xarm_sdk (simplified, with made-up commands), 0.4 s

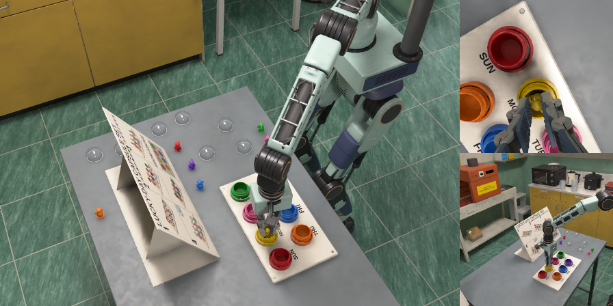R 532 413 862, -1 0 -100, 98 -22 -1, 16. Base. Camera 955 1077 2160, -26 -57 -78, -90 43 0
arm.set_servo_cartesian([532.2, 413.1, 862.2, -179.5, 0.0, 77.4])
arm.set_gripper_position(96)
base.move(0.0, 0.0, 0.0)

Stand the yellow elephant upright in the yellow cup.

arm.set_servo_cartesian([531.9, 413.0, 861.8, -179.5, 0.0, 77.4])
arm.set_gripper_position(178)
base.move(0.0, -0.2, 0.0)
